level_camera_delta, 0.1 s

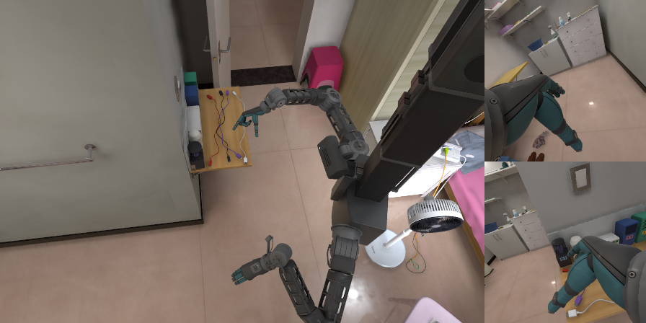R 34 1322 930, -24 67 -70, -94 0 33, 72, tips 15 -12 123, 15 106 124, 6 44 75, -10 40 66. L 37 1458 298, -16 99 6, 89 12 44, 96, tips 15 12 123, 21 -106 124, 4 -106 125, -13 -107 122. Base. Camera 2357, 1 87 50, 100 -1 0

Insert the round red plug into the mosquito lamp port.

R497504499500500500491t500509502i500492502m500499501r500500501 L500500500 B500500500
